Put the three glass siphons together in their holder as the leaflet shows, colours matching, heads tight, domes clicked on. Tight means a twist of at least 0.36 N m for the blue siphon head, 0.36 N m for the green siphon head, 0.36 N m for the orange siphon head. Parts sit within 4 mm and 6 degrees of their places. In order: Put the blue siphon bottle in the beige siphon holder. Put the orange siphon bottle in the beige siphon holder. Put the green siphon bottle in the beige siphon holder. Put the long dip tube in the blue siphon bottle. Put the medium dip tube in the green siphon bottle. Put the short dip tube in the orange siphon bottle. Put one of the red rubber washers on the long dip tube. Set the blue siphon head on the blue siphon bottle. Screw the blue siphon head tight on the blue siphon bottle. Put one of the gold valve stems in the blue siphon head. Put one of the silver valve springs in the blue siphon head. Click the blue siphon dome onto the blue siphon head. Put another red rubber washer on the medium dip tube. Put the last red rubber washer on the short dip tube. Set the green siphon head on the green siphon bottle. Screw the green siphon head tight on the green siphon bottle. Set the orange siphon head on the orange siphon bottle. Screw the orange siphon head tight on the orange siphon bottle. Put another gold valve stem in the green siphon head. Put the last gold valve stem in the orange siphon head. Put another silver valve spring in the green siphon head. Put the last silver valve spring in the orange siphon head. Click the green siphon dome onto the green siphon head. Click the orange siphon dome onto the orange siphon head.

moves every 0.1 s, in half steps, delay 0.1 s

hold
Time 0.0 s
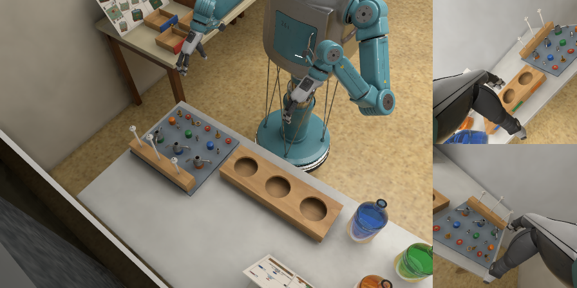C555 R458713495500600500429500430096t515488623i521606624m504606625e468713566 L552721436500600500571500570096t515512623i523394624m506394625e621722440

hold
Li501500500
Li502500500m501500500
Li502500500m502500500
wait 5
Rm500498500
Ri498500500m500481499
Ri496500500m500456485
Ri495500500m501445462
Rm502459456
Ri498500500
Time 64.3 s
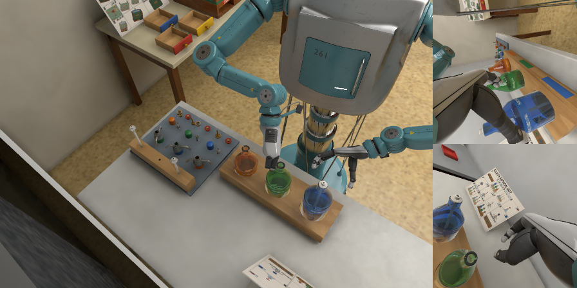C555 R517721385499600494479494402012t515528624i515566626m507544574e474679468 L577748383449558436578500438096t516519619i521387620m504387622e677678381

R398506545500528500500
R400506546500528500500
R401504545502530501500e473478562
R401504545502532501500e477476560
R400502543500532500500e481478560
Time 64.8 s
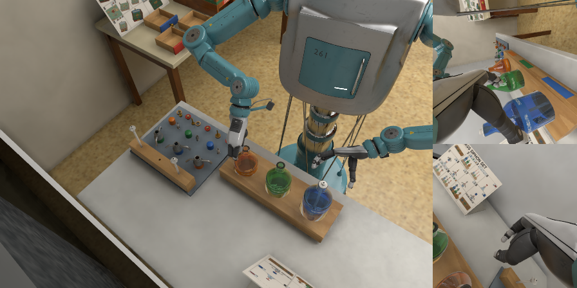C555 R493723396498600495456494410012t515528624i515566626m507544574e466675485 L577748383449558436578500438096t516519619i521387620m504387622e677678381

R398504545500530500500e485478558
R398506545502530501500e487476552
R400506543502532501500
R401504545500532500500
R400504546500530500500
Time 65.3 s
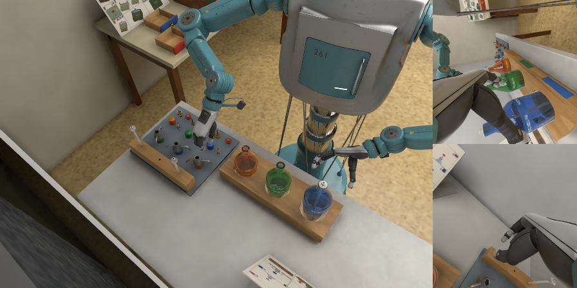C555 R466724407497600496433495426012t515528624i515566626m507544574e463669499 L577748383449558436578500438096t516519619i521387620m504387622e677678381

R398504545500528500500
R400504546500528500500
R401502545499528502500
R400504546500528503500
R398504545502528501500
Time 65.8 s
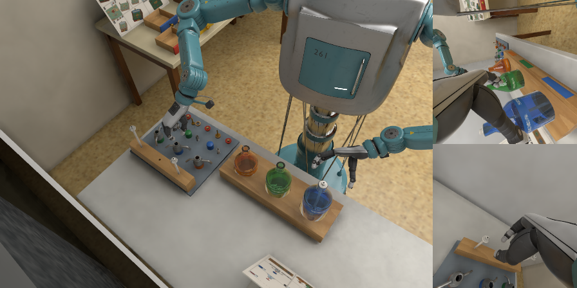C555 R440725419496600497416495446012t515528624i515566626m507544574e462665507 L577748383449558436578500438096t516519619i521387620m504387622e677678381

R398502545500526500500e497482510
R400502546500524500500
R400502546499522502500
R401504545500520503500
R402504543502518501500
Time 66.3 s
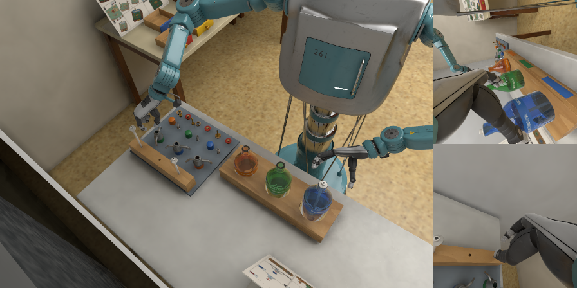C555 R413725431495600498406495466012t515528624i515566626m507544574e462663508 L577748383450558436578500438096t516519619i521387620m504387622e677678381

R414502537500514500500
R431502531499510502500
R455504522499506502500
R477508511
hold
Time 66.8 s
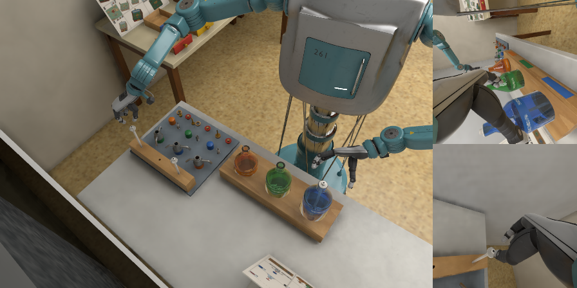C555 R395727439495600498403495475012t515528624i515566626m507544574e462664505 L577748383450558436578500438096t516519619i521387620m504387622e677678381

hold
R500500500
hold
hold
R500514500502502501500
R502530501
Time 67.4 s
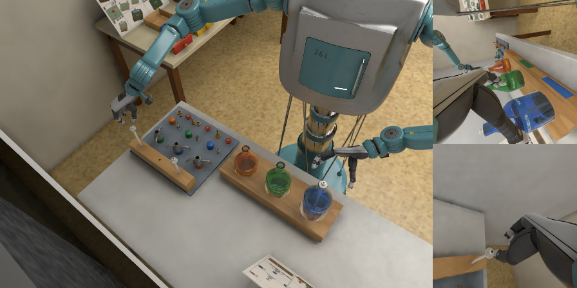C555 R394728439495600499403494476012t515528624i515566626m507544574e462665504 L577748383450558436578500438096t516519619i521387620m504387622e677678381

R502540501
R500538503
R502530501
R500520500
R500512500
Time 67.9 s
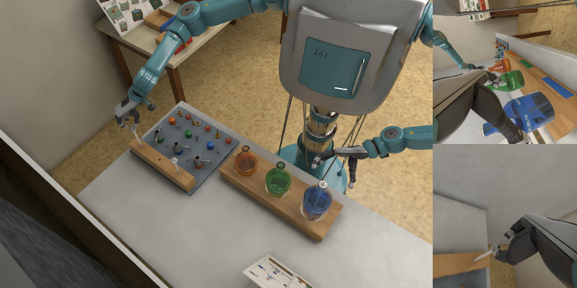C555 R394736440494600499403494476012t515528624i515566626m507544574e463668502 L577748383450558436578500438096t516519619i521387620m504387622e677678381

hold
hold
Rt500503500i500497500
Rt500505500i500494500
Rt500505500
Rt500504500i501494500
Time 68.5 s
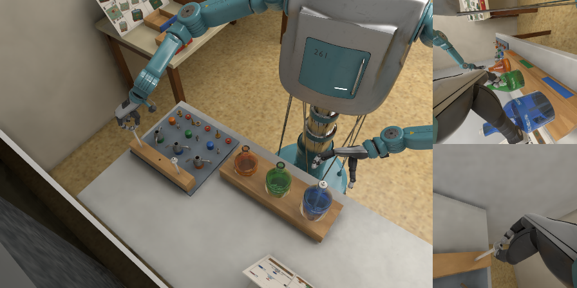C555 R394737440494600499403494476007t515531624i515562626m507544574e463668502 L577748383450558436578500438096t516519619i521387620m504387622e677678381

Rt500504500i501494500
Rt500501499i500497499
Rt500504499i500495498m500500499
Rt501507498i501492497m500500497
Rt501509497i502492497
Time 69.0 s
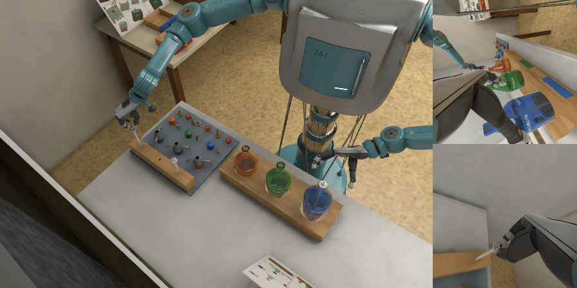C555 R394737440494600499403494476002t515534624i516557625m507544573e463668502 L577748383450558436578500438096t516519619i521387620m504387622e677678381

Rt501510497i502491497m500500497
Rm500500497
Rm500500497
Ri501491497m500500497
hold
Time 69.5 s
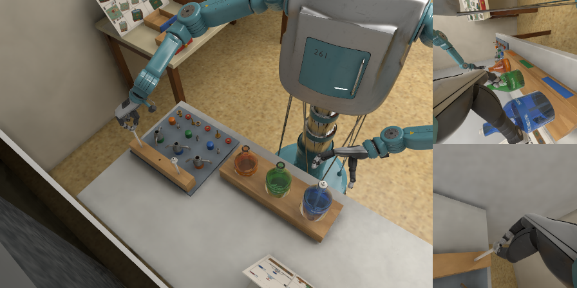C555 R394737440494600499403494476001t515534624i517557625m507544569e463668502 L577748383450558436578500438096t516519619i521387620m504387622e677678381

R500490500m500500497
R500472500
R500452500m500500497
R501438498
R501436498m500501497
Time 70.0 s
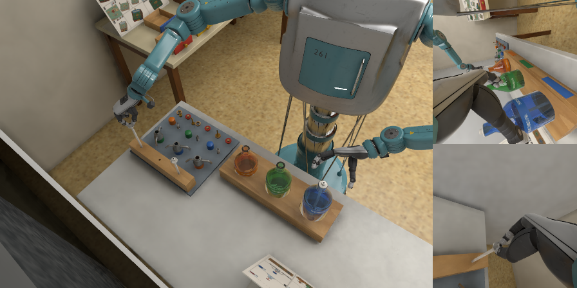C555 R395726439494600499403494476001t515534624i516557625m507544565e462665505 L577748383449558436578500438096t516519619i521387620m504387622e677678381

R505446496
R520456492501496498500
R545462483501492498500
R570464474501488498500e500476524
R589464466500484500500
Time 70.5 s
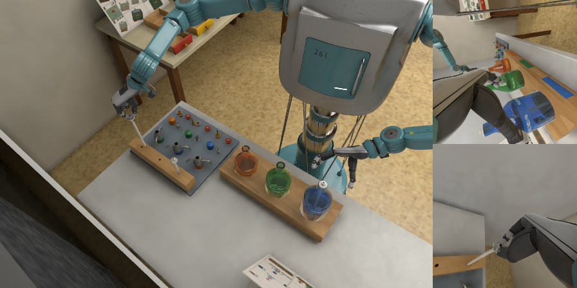C555 R403716436495600499404495471002t515535624i516557625m507545563e461660510 L577748383450558436578500438096t516519619i521387620m504387622e677678381

R600464461498480499500
R604466459500478497500
R604468459501476498500
R604468459500474500500
R605468460500472500500
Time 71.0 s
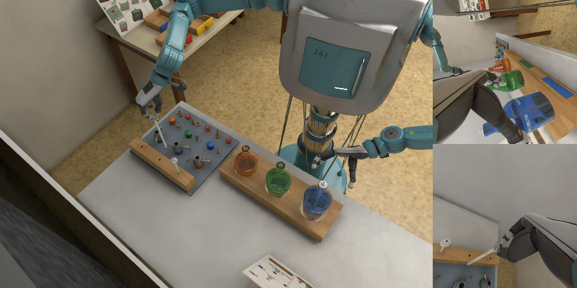C555 R433706425494600498413494450002t515535624i516557625m507545563e462657513 L577748383450558436578500438096t516519619i521387620m504387622e677678381

R605468460500470497500
R604470459500468497500
R604472459501468498500e496502472
R606472459501468498500e494502464
R604470459500468500500
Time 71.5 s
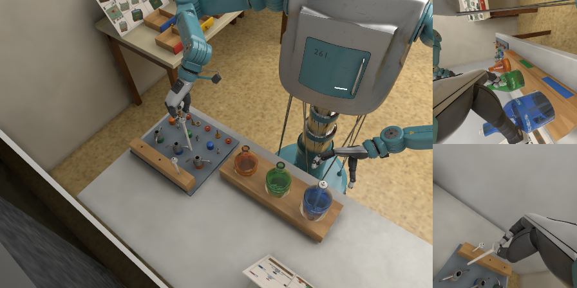C555 R461698415496600496431494428002t515535624i516557625m507545563e461658507 L577748383449558436578500438096t516519619i521387620m504387622e677678381

R604472459500468500500
R604472459501470498500
R605472460500470497500
R605472460498470499500
R605474460500470500500
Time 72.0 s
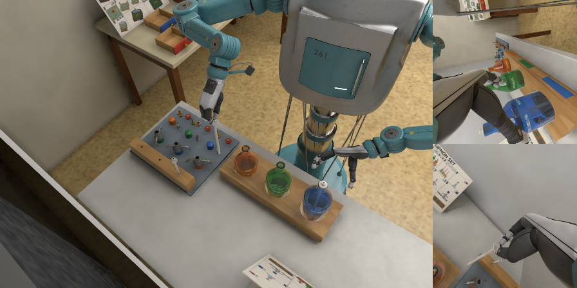C555 R485692406497600495451494413002t515535624i516557625m507545563e461661491 L577748383450558436578500438096t516519619i521387620m504387622e677678381

R605474460500470500500e515502415
R606474459501472498500e518494410
R605474460501474498500
R604476459500478500500
R604476459498480499500
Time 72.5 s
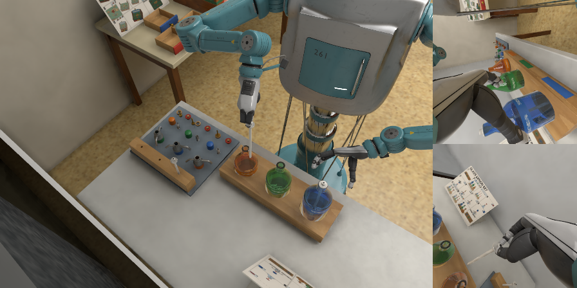C555 R513685396498600495473495404002t515535624i516557625m507545563e467661467 L577748383450558436578499438096t516519619i521387620m504387622e677678381

R599478463498482499500
R587482469500484500500
R562492476500490500500
R535502486
R515508493498498499500
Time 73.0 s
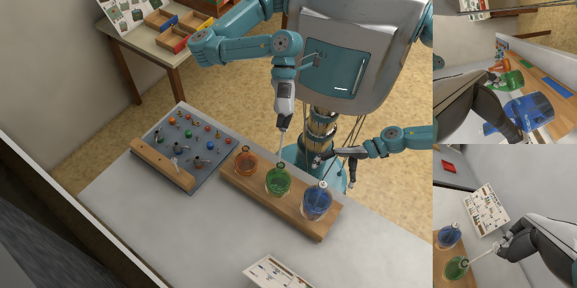C555 R533682388498600495484495401002t515535624i516557625m507545563e477660450 L577748383450558436578500438096t516519619i521387620m504387622e677678381

hold
R500502500
hold
hold
R500512503
R499522504t502510497
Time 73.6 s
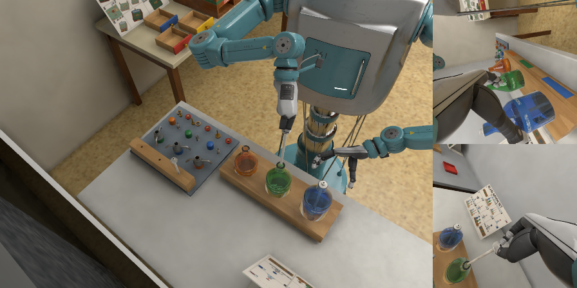C555 R533683388499600494485494401002t515535624i516557625m507545563e477661450 L577748383450558436578500438096t516519619i521387620m504387622e677678381

R499524504
R499520502
R500512500
hold
hold
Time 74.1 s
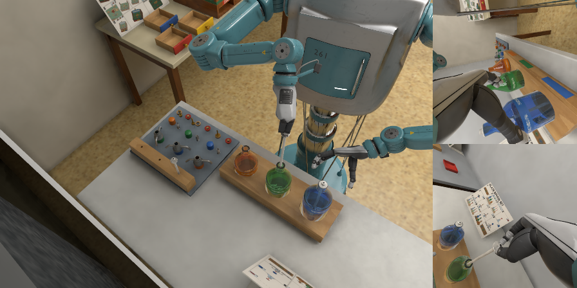C555 R533688389499600494485494401002t516535624i516557625m507545563e477663452 L577748383450558436578500438096t516519619i521387620m504387622e677678381

R500518500
R500540500e499514509
R500566500
R500582500
R499594502
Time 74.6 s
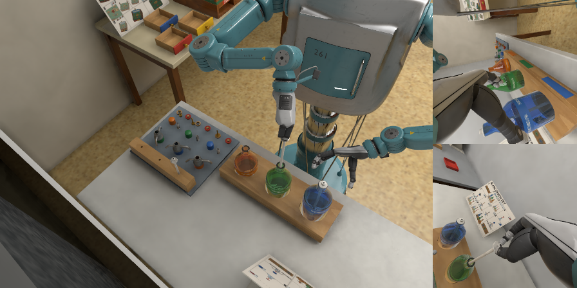C555 R533698389499600494485494401002t516535624i516557625m507545563e477669455 L577748383450558436578500438096t516519619i521387620m504387622e677678381

R500598503
R500596503
R499588502e508536520
R500568500
R500548500
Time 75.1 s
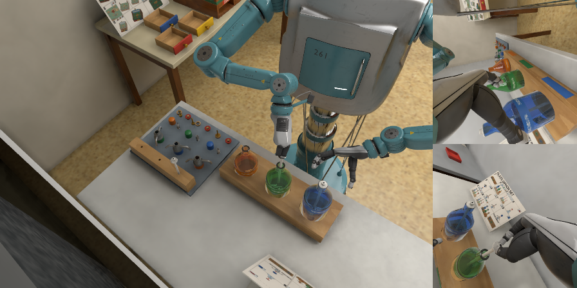C555 R533723389499600495485494401002t516535624i516557625m507545563e478680460 L577748383450558436578500438096t516519619i521387620m504387622e677678381

R500532500
R499524502
R499522502
R500522500
R500522500
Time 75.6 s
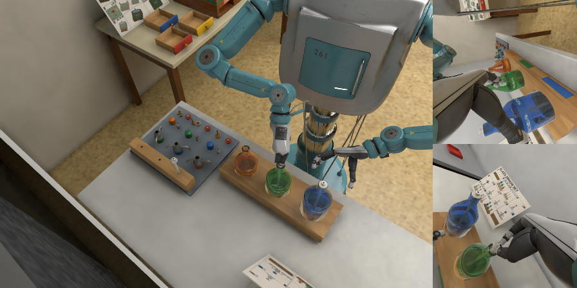C555 R533730389499600494485494401002t516535624i516557625m507545563e479684462 L577748383450558436578500438096t516519619i521387620m504387622e677678381

R500518500
R500510500
R500504500
hold
hold
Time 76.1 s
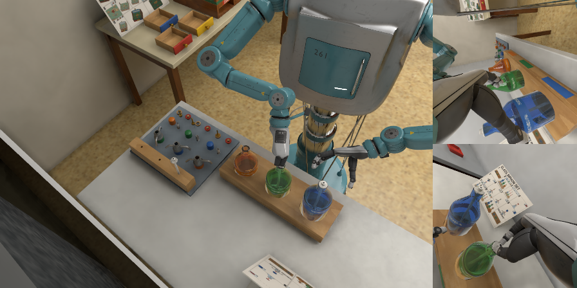C555 R533733389499600494485494401002t516535624i516557625m507545563e480685463 L577748383450558436578500438096t516519619i521387620m504387622e677678381

hold
Rt501505499i500496499
Rt500499500i500499500
Ri500501500
Rt500498500i500502500
Rt500498500
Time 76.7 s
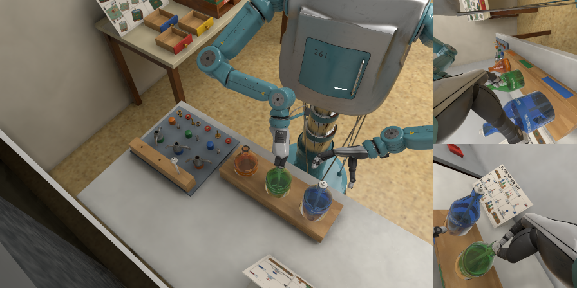C555 R533733389499600494485494401004t515533624i516558625m507545563e480685463 L577748383450558436578500438096t516519619i521387620m504387622e677678381

Rt500497500i500503500
Rt500497500
hold
Ri499503500m500499505
Rm500499504
Rm500499508
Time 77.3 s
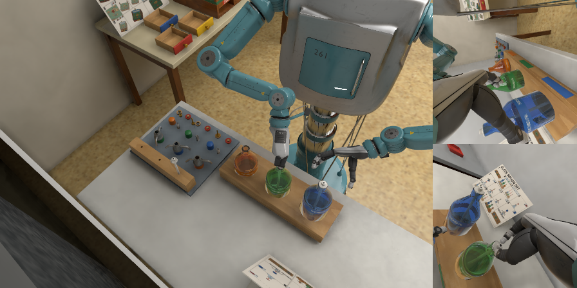C555 R533733389499600494485494401009t515530624i516563625m507544566e480685463 L577748383450558436578500438096t516519619i521387620m504387622e677678381

Rm499500505
hold
Rm500500502
Rm500500502
R500498500m500500502
R500484500m500500502
R498470499t500498501i500502500m500500502
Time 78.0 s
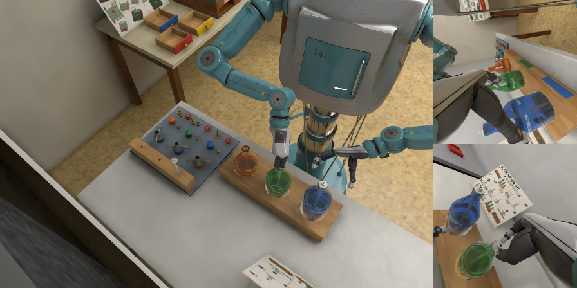C555 R533732389499600494485494401009t515530624i515564625m506543573e480685463 L577748383450558436578500438096t516519619i521387620m504387622e677678381

R489474502500502500500
R472488504502504501500t500498500
R443498511502508501500e472482532
R418504515500512500500e462476549
R397508519500516500500
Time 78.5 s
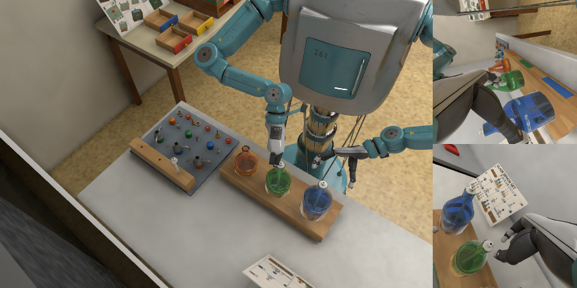C555 R524728390498600495481495402012t515528624i515566625m506544574e474680468 L577748383450558436578500438096t516519619i521387620m504387622e677678381

R389508521500520500500
R386508521500524500500
R387508520500526500500
R387508520500526500500e478476551
R386506521500526500500e480474545
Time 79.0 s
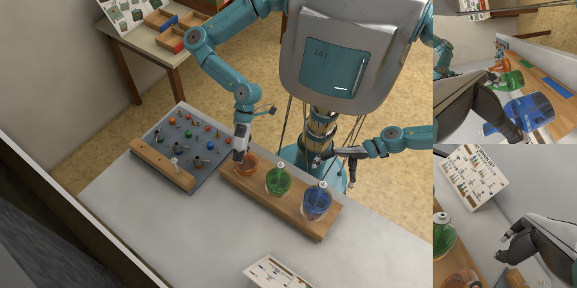C555 R492731396497600495459495409013t515527624i515566625m506544574e466675484 L577748383449558436578500438096t516519619i521387620m504387622e677678381

R384506520500528500500e485478541
R384506520500528500500e490482535
R387506520500526500500e492484529
R387506520500526500500e492486524
R387504520500524500500e494488518
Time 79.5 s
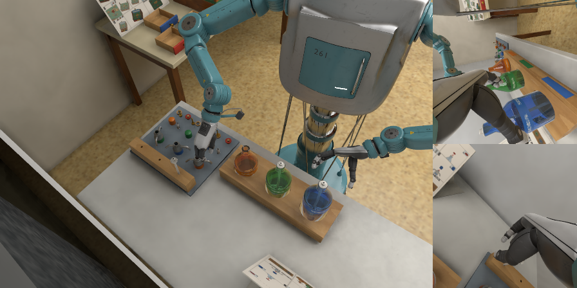C555 R465732400497600496440495420013t515527624i515566625m506544574e463670493 L577748383449558436578500438096t516519619i521387620m504387622e677678381

R389504521499520502500e495488514
R400504519499516502500
R417504516500512500500
R446508510502508501500
R472510504
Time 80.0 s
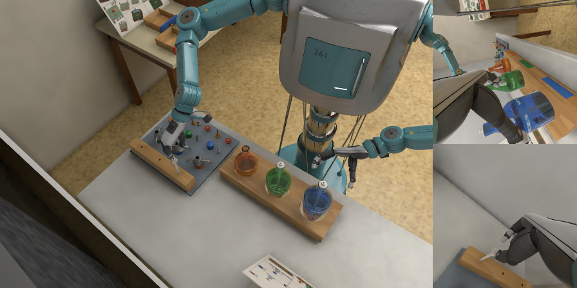C555 R439734405497600497428495430013t515527624i515566625m506544574e463668495 L577748383450558436578500438096t516519619i521387620m504387622e677678381

R492508501
hold
hold
hold
R501516498
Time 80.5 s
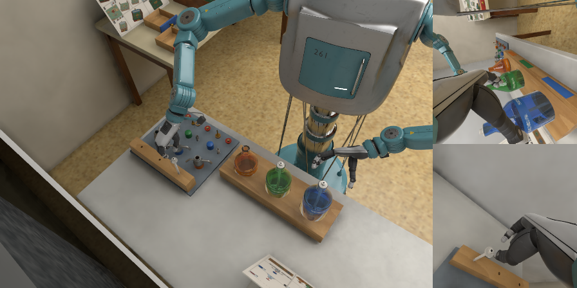C555 R437735405496600497428495431013t515527624i515566625m506544574e463669495 L577748383450558436578500438096t516519619i521387620m504387622e677678381

R501532498498500499500
R503540500
R500538500
R500530500
R500520500499500502500
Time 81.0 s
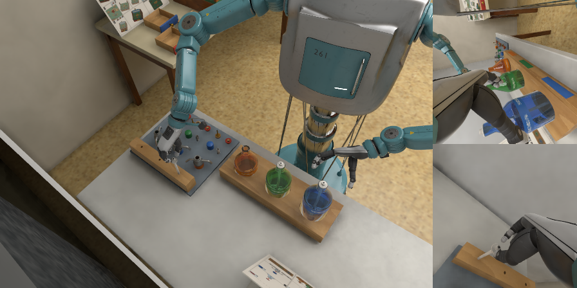C555 R438743405497600496428495431013t515527624i515566625m506544574e464673493 L577748383450558436578500438096t516519619i521387620m504387622e677678381

R502510501
R500504500
hold
Rt500503500i500497500
Rt500505500i500495500
Ri500495500
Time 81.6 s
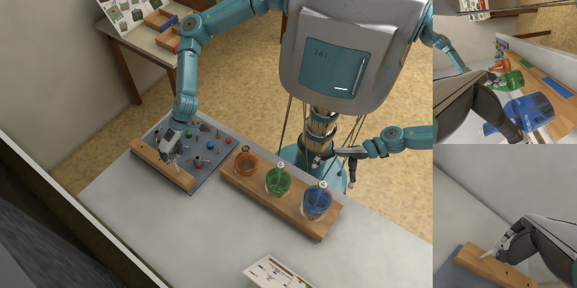C555 R438745405496600496428494431009t515530624i516564626m506544574e464673493 L577748383450558436578500438096t516519619i521387620m504387622e677678381

Rt500504500i500495500
Rt500504500i501494500
Rt500499500i500496500
Rt500502499i500496498
Rt501506498i501494497m500500497
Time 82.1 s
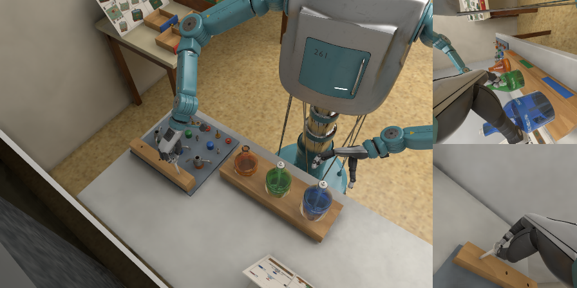C555 R438744405496600496428494431003t515532624i516557625m506544574e464673493 L577748383450558436578500438096t516519619i521387620m504387622e677678381

Rt501510497i501492496
Rm500500497
Ri501492498m500500497
Rm500500497
Rm500500497
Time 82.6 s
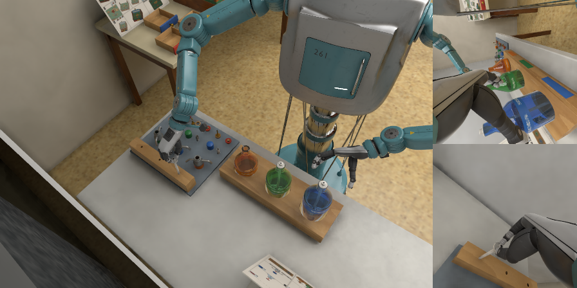C555 R438744405496600496428494431002t515533624i516556625m506544570e464673493 L577748383450558436578500438096t516519619i521387620m504387622e677678381

Rm500500497
R500492500
R500474500i501493497m500500497
R500452500
R500438500t501510497i501492497m500500497
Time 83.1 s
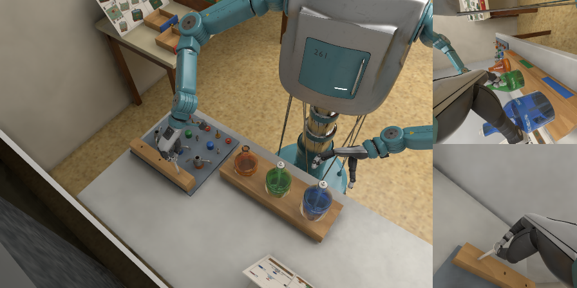C555 R438738405496600496428494431002t515534624i516556625m507544565e464671494 L577748383449558436578500438096t516519619i521387620m504387622e677678381

R503436500
R507438500501498498500e490468510
R523442502501490498500m500501498
R550442506500480500500
R571444507500470500500
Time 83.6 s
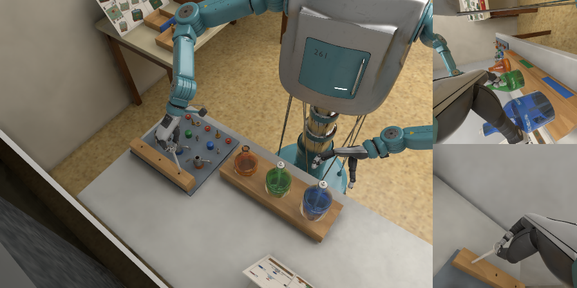C555 R443723406496600496433494426002t515534624i516556625m507545563e461664499 L577748383450558436578500438096t516519619i521387620m504387622e677678381

R579448507500464500500
R580454506500462500500
R577460506500462500500
R574462507501462498500
R574466507501460498500
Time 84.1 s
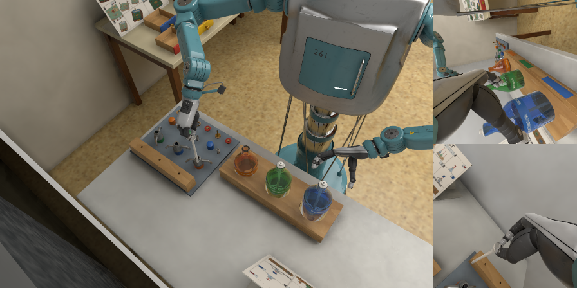C555 R463711408497600495461494408002t515534624i516556625m507545562e461659505 L577748383449558436578500438096t516519619i521387620m504387622e677678381

R571466507500460497500
R571468507498462499500
R573468506500462500500
R577468506501462498500
R581468507501462498500
